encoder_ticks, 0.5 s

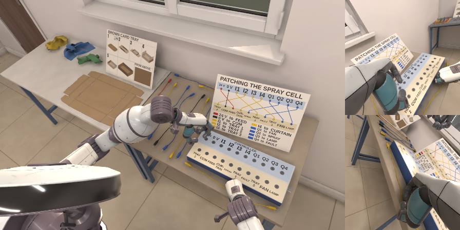R joints 34 57 -33 131 28 -61 13, 540 -226 -2, 14 -18 -97, 78 62 0, 0, tips 25 43 130, 27 72 131, 8 53 90. L joints 67 30 -37 124 49 -88 34, 624 -2 201, -12 -21 -97, -87 50 0, 10, tips 24 -37 133, 26 -80 136, 9 -54 93. Torso joints 422. Base. Camera 165 -299 1084, 46 43 -78, 54 -83 -14
2435,2695,1670,3541,2364,1355,2196,0,25,43,130,27,72,131,8,53,90,2809,2387,1622,3454,2606,1046,2435,10,24,-37,133,26,-80,136,9,-54,93,422,0,0,2048

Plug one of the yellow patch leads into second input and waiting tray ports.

2438,2695,1667,3541,2364,1349,2192,8,24,39,133,26,78,136,8,54,92,2809,2387,1622,3453,2606,1046,2435,10,24,-37,133,26,-79,136,9,-54,93,422,0,0,2048
